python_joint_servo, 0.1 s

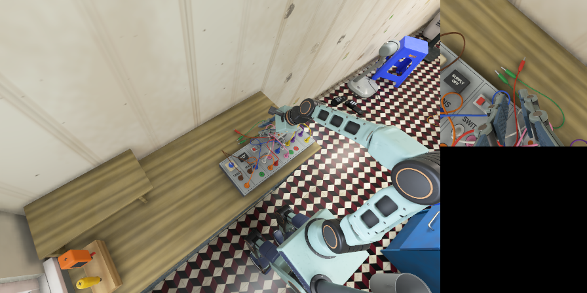R joints 29 8 11 116 25 36 86, 528 -89 178, 45 13 -88, 77 -56 31, 20. Torso joints 310. Base. Camera 248 396 952, 36 -30 -88, -58 -81 4
arm.servo_j([0.511, 0.132, 0.197, 2.021, 0.432, 0.622, 1.508])
arm.gripper.move(0.020)
torso.move(0.310)
base.move(0.000, 0.000, 0.000)

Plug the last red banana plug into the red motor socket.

arm.servo_j([0.573, 0.140, 0.227, 2.129, 0.754, 0.473, 1.414])
